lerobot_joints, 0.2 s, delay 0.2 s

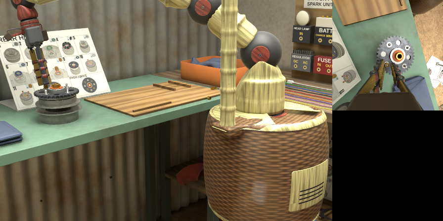R joints -42 51 5 47 4 89 143, 561 515 977, -22 -10 -97, -96 20 20, 21. Torso joints 152. Base. Camera -975 1071 1306, 79 -55 -27, -57 -82 -1
{"j1.pos": -42.5, "j2.pos": 51.2, "j3.pos": 5.4, "j4.pos": 47.3, "j5.pos": 4.3, "j6.pos": 89.0, "j7.pos": 142.6, "grip.pos": 16, "t1.pos": 152.1, "forward.pos": 0.0, "left.pos": 0.0, "turn_left.pos": 0.0}

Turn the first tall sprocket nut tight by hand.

{"j1.pos": -42.4, "j2.pos": 51.4, "j3.pos": 5.6, "j4.pos": 46.4, "j5.pos": 4.6, "j6.pos": 89.7, "j7.pos": 91.3, "grip.pos": 16, "t1.pos": 152.1, "forward.pos": 0.0, "left.pos": 0.0, "turn_left.pos": 0.0}
